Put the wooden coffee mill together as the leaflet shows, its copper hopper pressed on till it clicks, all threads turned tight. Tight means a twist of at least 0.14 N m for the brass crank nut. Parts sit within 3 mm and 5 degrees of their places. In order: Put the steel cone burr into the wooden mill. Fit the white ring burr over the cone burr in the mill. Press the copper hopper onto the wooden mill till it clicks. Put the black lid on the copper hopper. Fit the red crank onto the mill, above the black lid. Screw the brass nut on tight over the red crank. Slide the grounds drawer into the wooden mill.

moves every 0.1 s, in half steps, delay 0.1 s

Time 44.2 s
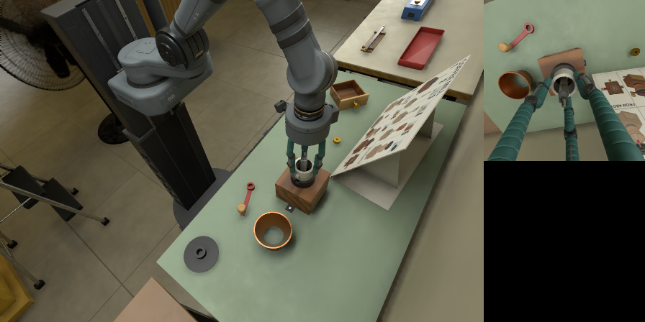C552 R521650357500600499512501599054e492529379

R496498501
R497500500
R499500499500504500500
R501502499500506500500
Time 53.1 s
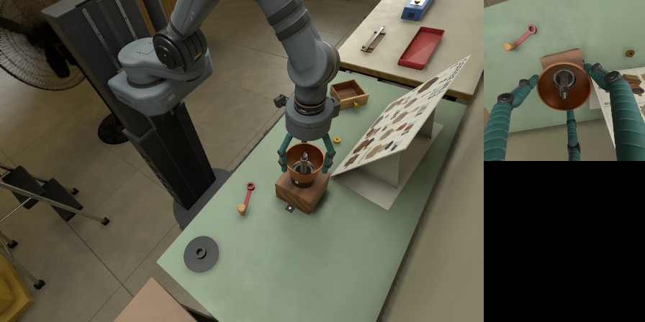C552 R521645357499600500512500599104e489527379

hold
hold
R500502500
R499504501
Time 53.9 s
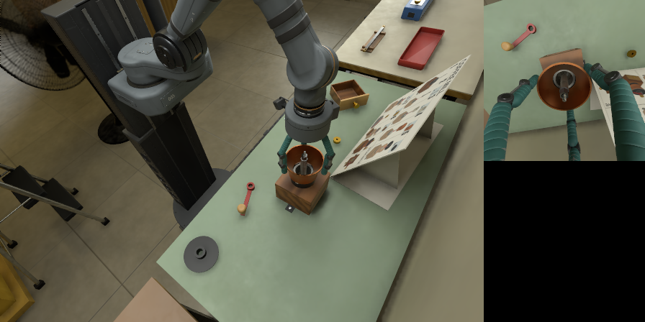C552 R521647357499600500512500599104e490528379

R500510500
R500510500
R500510500
R499508501
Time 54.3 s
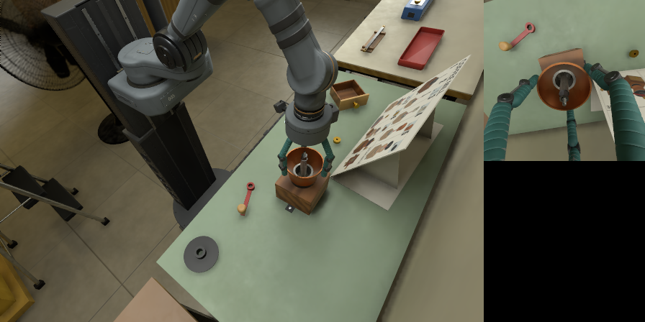C552 R521650357499600500512500599104e492529378

R500504500
R500498500
hold
hold
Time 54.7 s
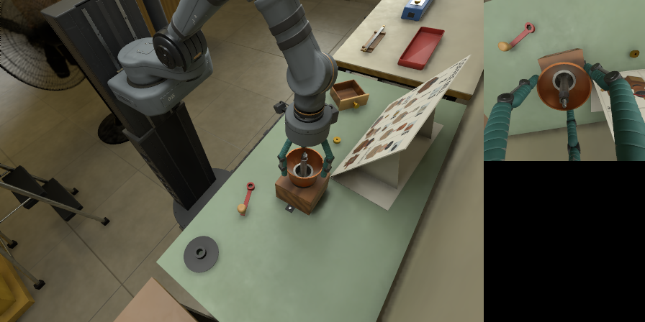C552 R521650357500600500512500599104e492529378

hold
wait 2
R500504500
R500508500
R500510500
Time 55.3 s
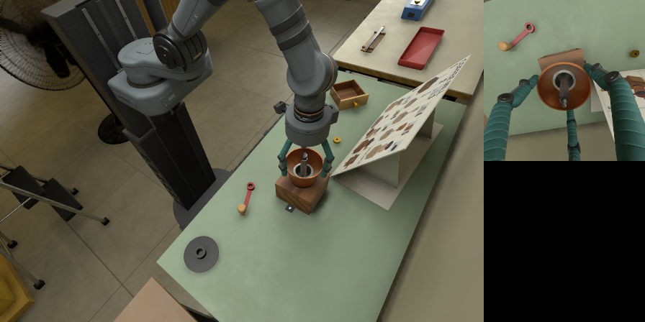C552 R521650357500600500512500599104e492529378

R500516500
R500520500
R500522500
R500524500
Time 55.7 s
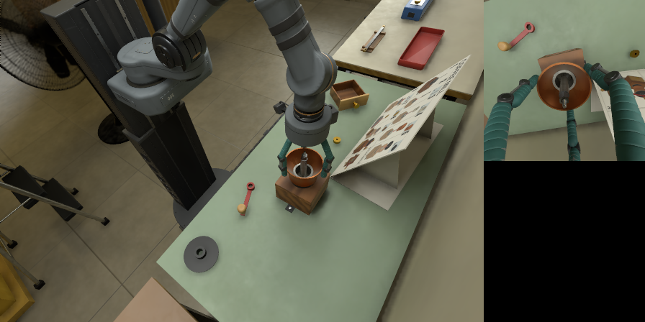C552 R521650357500600500512500599104e492530377

hold
hold
hold
R500512500
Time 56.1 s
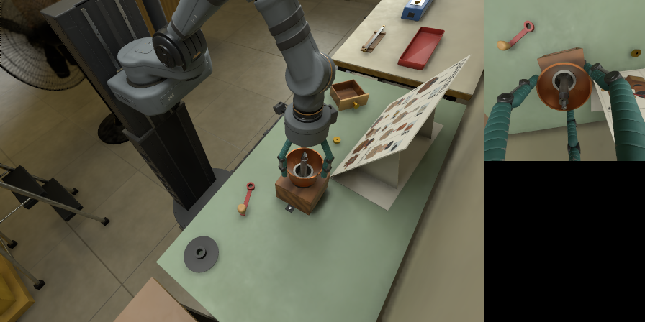C552 R521651357500600499512501599104e492530378

R500508500
R500502500
R500496500
hold
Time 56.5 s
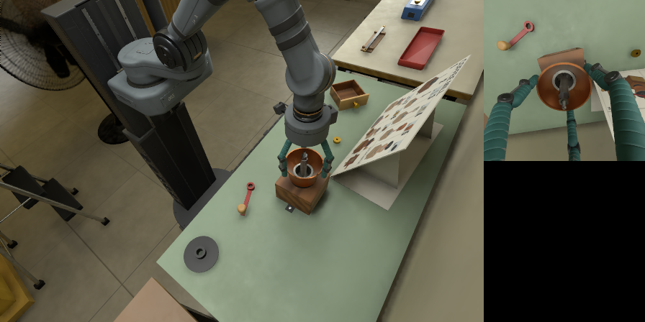C552 R521651357500600499512501599104e492529378

hold
R500498500500500500500
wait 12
R500500500500500500520
hold
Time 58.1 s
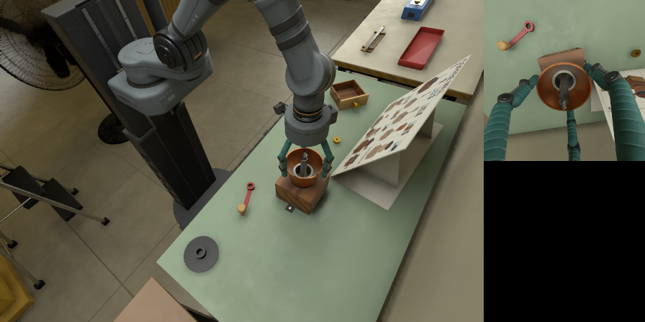C552 R521651357500600499512501599104e492529378

hold
hold
hold
hold
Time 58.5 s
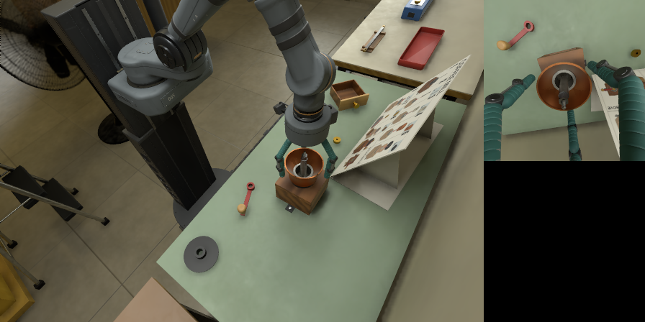C552 R521651357500600499512501599124e492529378

R499488501501500501500
R499464501503500503500
R499438499
R493418496
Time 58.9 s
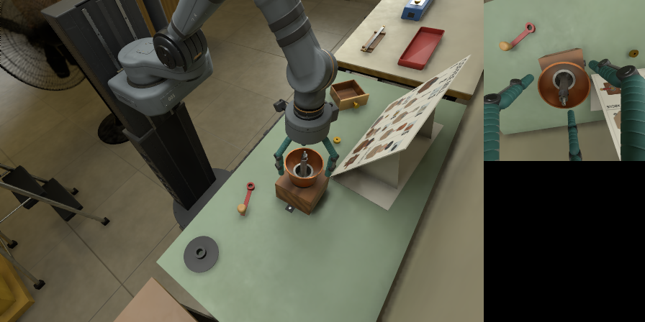C552 R521645357499600500512500599124e489526380

R474430486
R442476468
R418520450
R409538444
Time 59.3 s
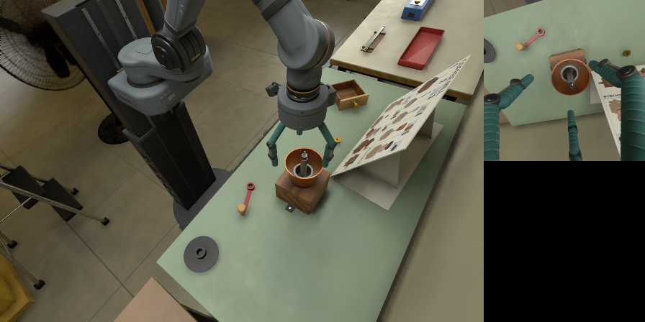C552 R513635352499600499512501599124e479520378

R411542445500500500460
R412542450500500500460
R413544451500500500460
R415546450500500500460
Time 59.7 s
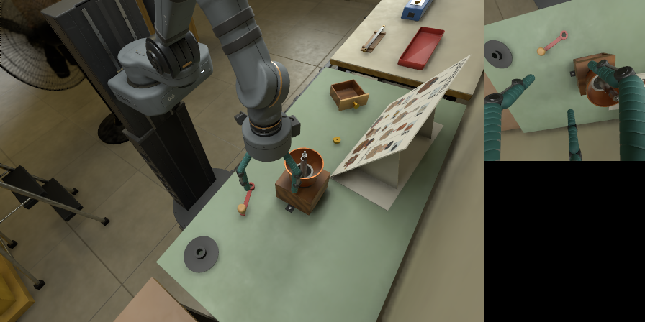C552 R493645341500600500512500599114e471522365

R415546447499502501464
R413546448
R413546451500500500500
R415546450
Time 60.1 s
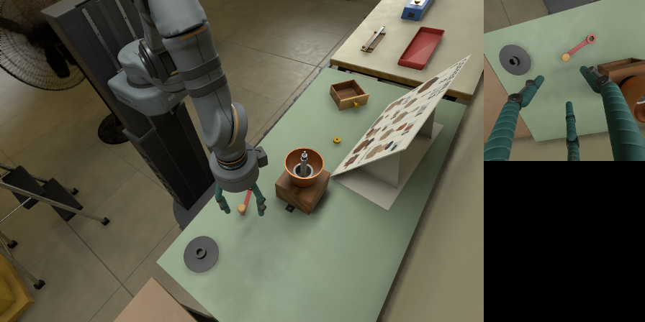C552 R475655330500600500512500599078e462528350

R415546447
R416546448
R416546451
R418546452
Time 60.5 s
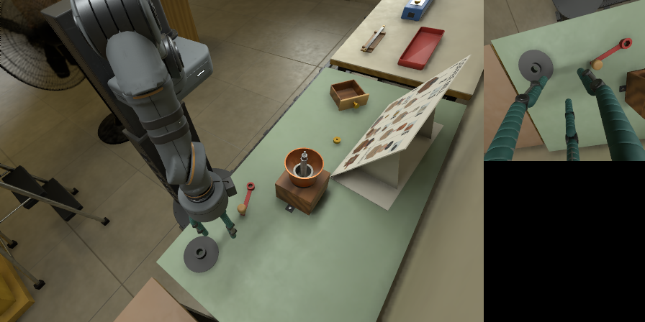C552 R456665319500600501512499599074e449536335

R426542458
R446532466
R467518479
R486508492
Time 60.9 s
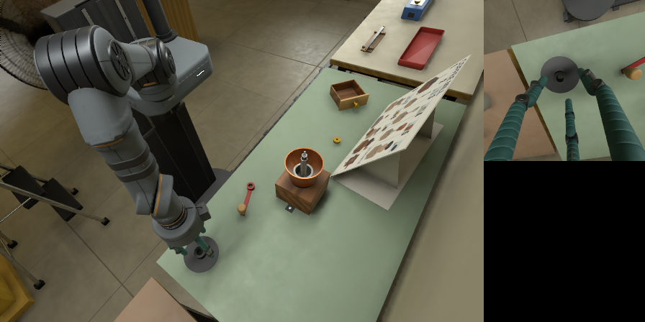C552 R442673310500600501512499599074e440543327

hold
hold
hold
R501520501500500500478
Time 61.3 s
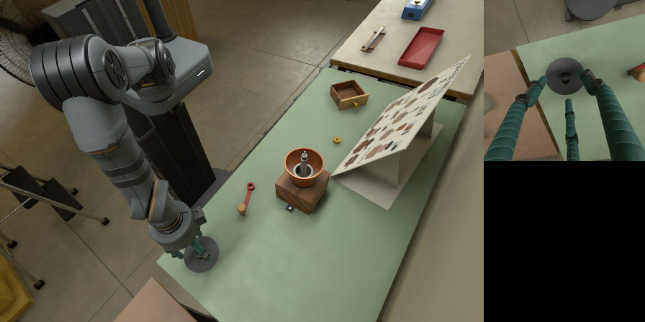C552 R441674310500600500512500599074e439543327

R503540503
R503542500
R503532500
R501516501
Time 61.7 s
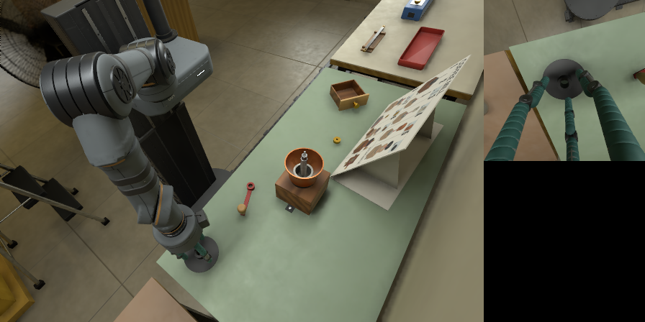C552 R442681310500600500512500599058e440550324

hold
hold
R500500500499500501473
hold
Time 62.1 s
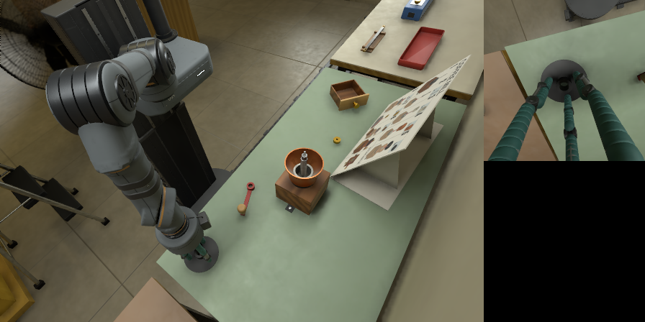C552 R442682310500600500512500599052e441551324

R500500500500500500500
hold
hold
hold
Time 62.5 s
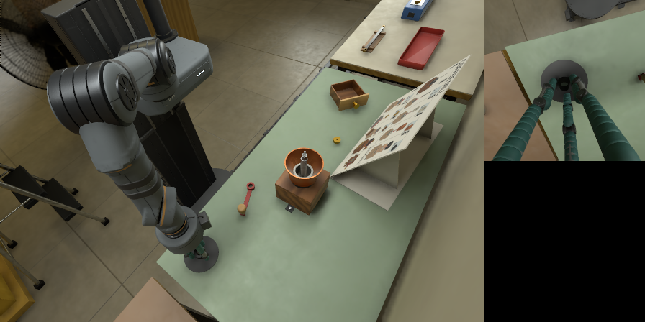C552 R442683310500600500512500599032e441551324

hold
R500500500500500500493
hold
hold
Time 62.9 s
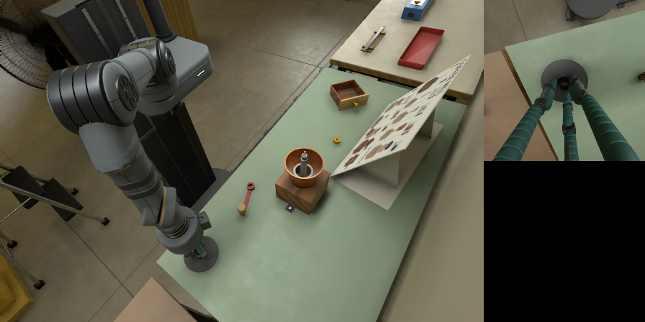C552 R442683310500600500512500599031e441551324

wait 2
R500484500
R506468503
R521452513
R540440525
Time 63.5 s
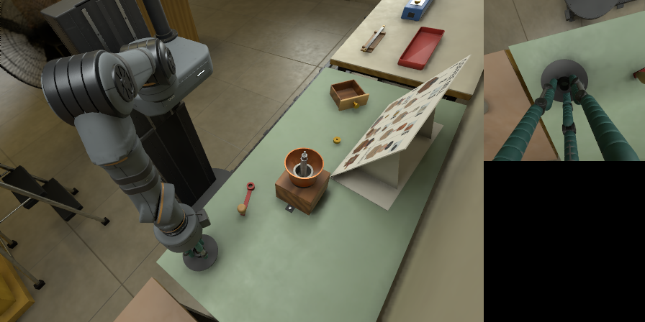C552 R443676311500600500512500599031e442545327

R558434535
R567434541
R571436542
R572436543
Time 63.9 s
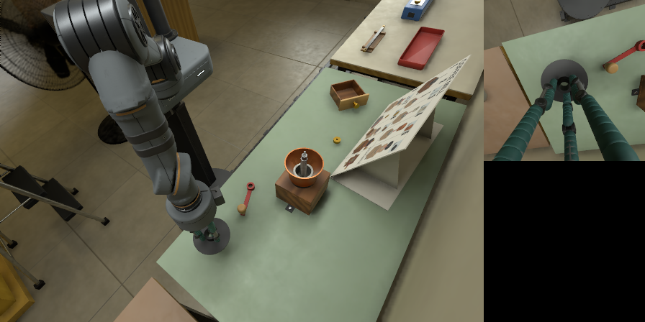C552 R457662319499600499512501599031e452532340

R574438545
R574440545
R575442543
R575442543
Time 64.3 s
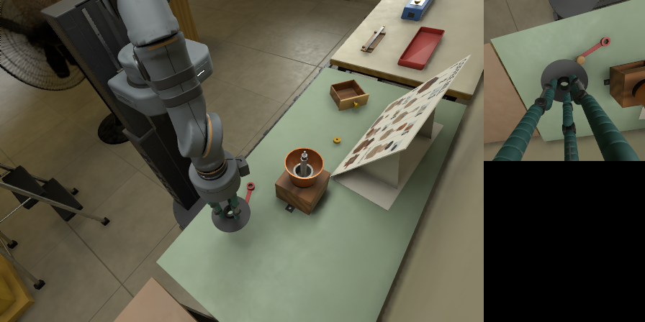C552 R473649329499600499512501599031e461523355

R577442545
R577444545
R578446546
R578448546
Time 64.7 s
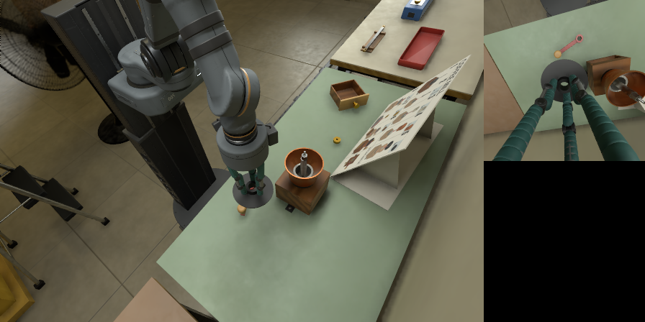C552 R490636339499600499512501599031e466518370

R579450548
R581454549
R582458548
R582466548
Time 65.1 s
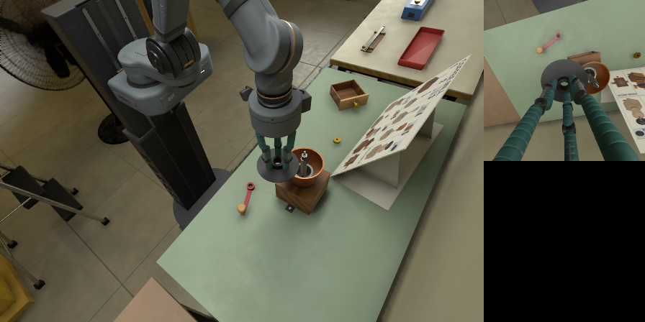C552 R508626349499600499512501599031e472516380

R578490546
R568516539
R541534521
R514540506
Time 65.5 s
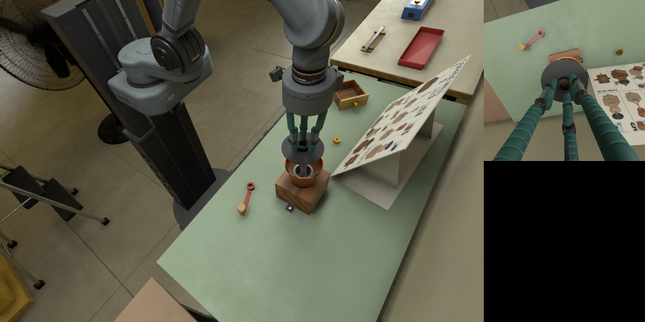C552 R522628357499600499512501599031e482519384

R499526499
hold
hold
hold
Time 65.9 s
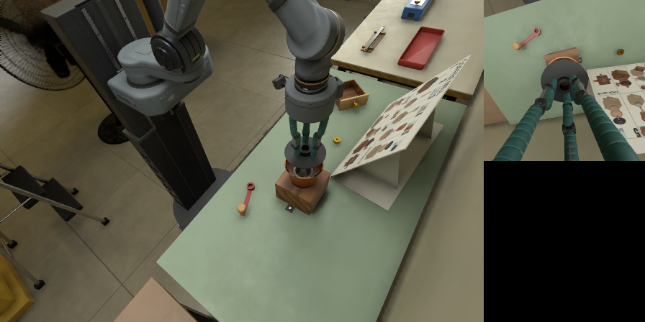C552 R522631357500600500512500599031e483520383

hold
R499502499
R499506499
R499508499500500503500
R499510499
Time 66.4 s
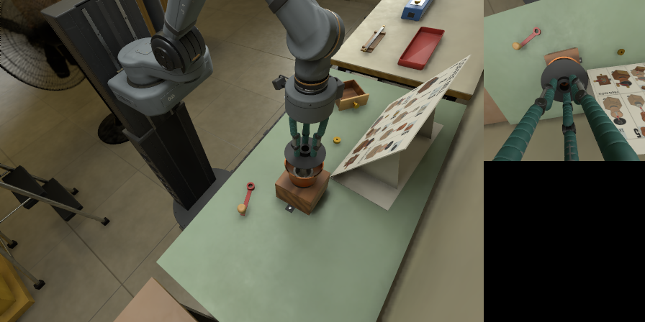C552 R521632357499600500512500599031e484521382

R500512500500500500500
R500512500
R500510500
R500510500
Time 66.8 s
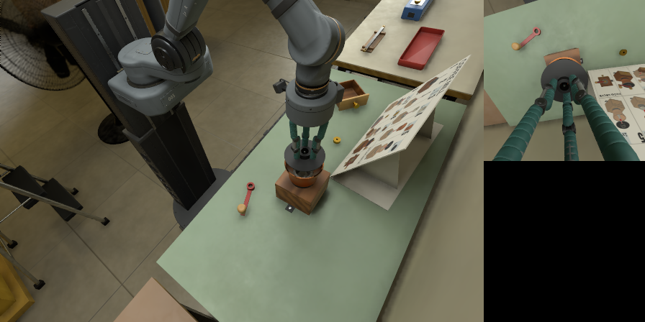C552 R521635357499600500512501599031e485522382

R500510500
R500510500
R500510500
R500510500
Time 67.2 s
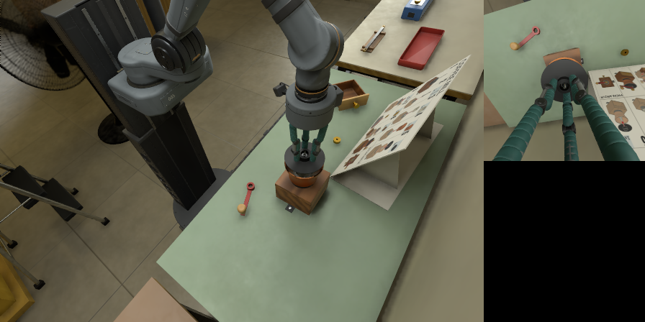C552 R521637357499600500512501599031e486523381

R500510500
R500510500
R500510500
R500510500
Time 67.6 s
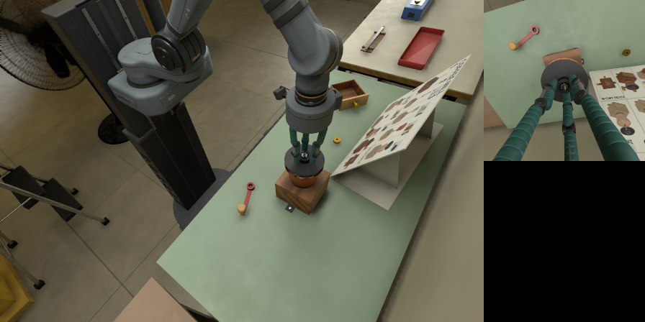C552 R521639357499600500512501599031e487524380

R500512500
R500512500
R500510500
R500508500
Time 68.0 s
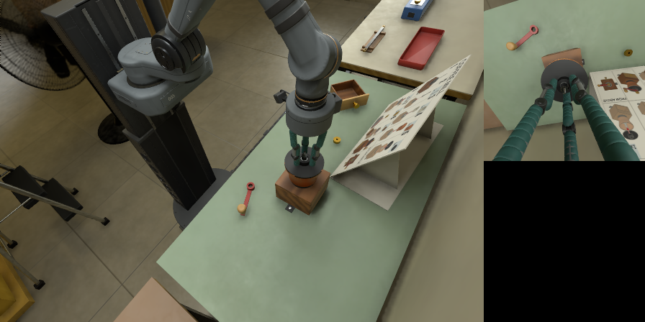C552 R521642357499600500512500599031e488525379

R500506500
R500498500
hold
hold
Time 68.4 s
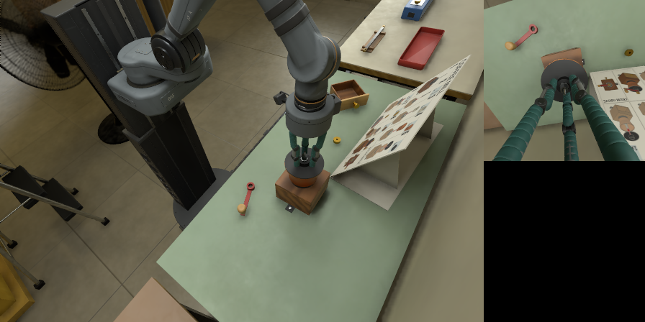C552 R521642356499600500512501599031e488525379

hold
hold
R500500500
R500500500500500500517
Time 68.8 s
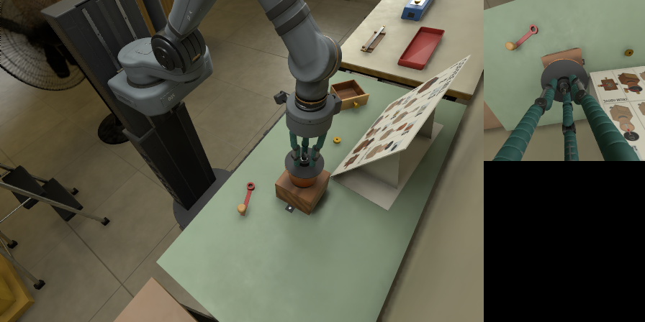C552 R521642356499600500512501599031e488525379

hold
hold
hold
hold
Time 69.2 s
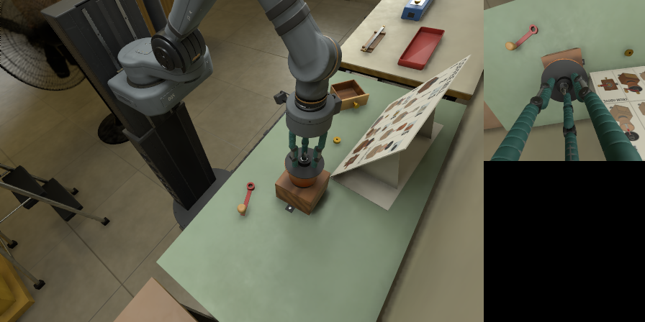C552 R521642357499600500512501599049e488525379

hold
R500494500
R500470500
R496446501500496500500
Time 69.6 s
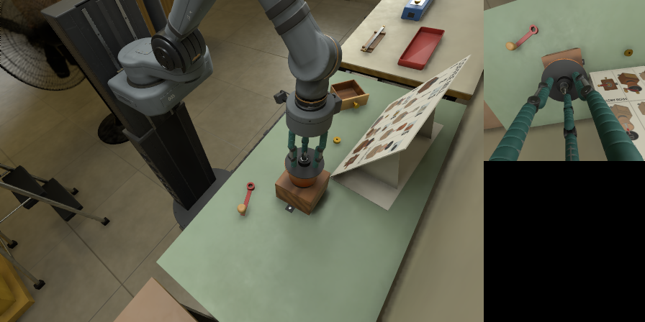C552 R522640356499600500512501599048e487524380

R477428506500484500500
R455432509500466500517
R422468513500446500500
R404510515501432501500
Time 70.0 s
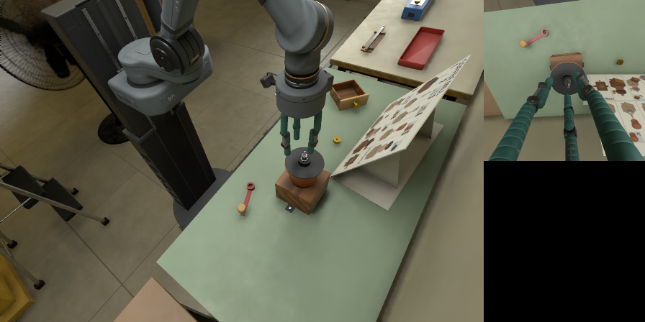C552 R512628358500600499488501599056e475515385

R404536515501424501500
R415548515501422501500
R425556513500422503500
R438556509500428503500
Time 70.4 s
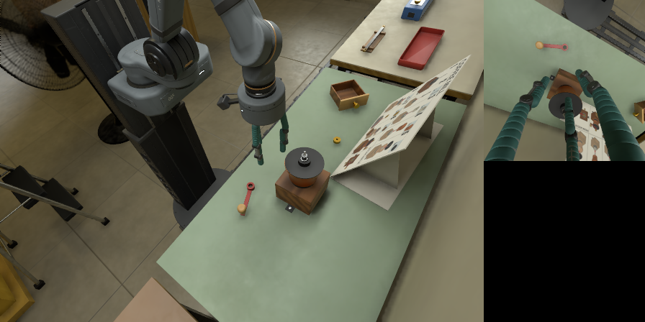C552 R493637361500600499436501577065e467514382

R456546507501444501500
R470536504501458501500
R477534503500464500500
R477534503500466500500e505518469
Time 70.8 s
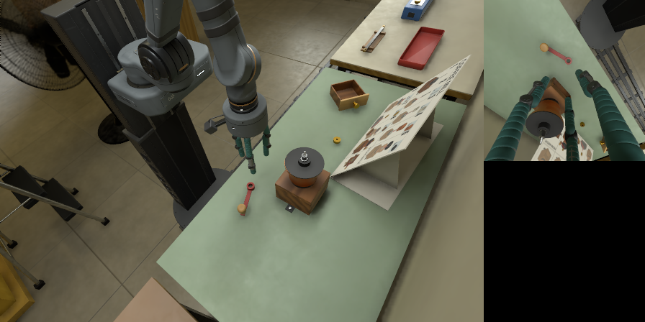C552 R486646363500600499413500549065e470516376

R480536503500464500500e504524467
R480542500500462500500e511532472
R483546500500462500500e507538476
R484548502500460500500
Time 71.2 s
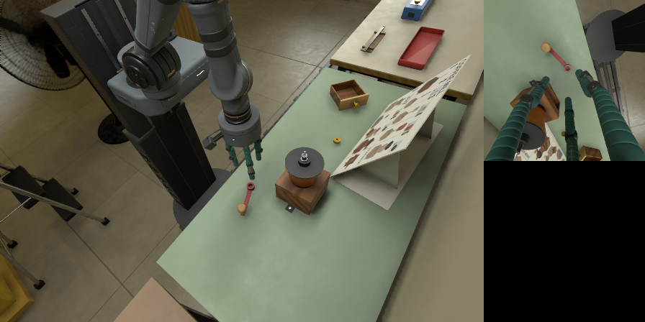C552 R482655363500600499403500522065e471523369

R486556503500456500500
R487568504500454500500
R492574503501452501500
R499566501503460500500
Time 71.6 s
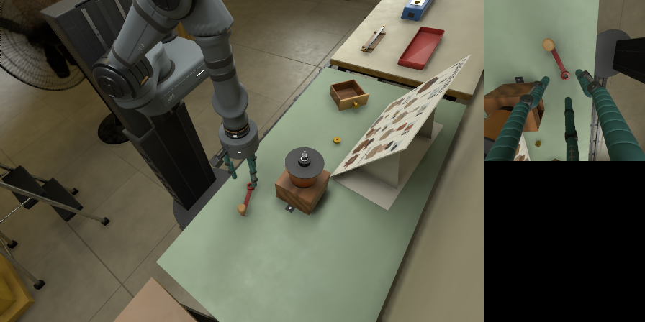C552 R479669363499600499401499488065e470537368

R504550501501472499500
R503528500499486499500
hold
R500498500501500499500
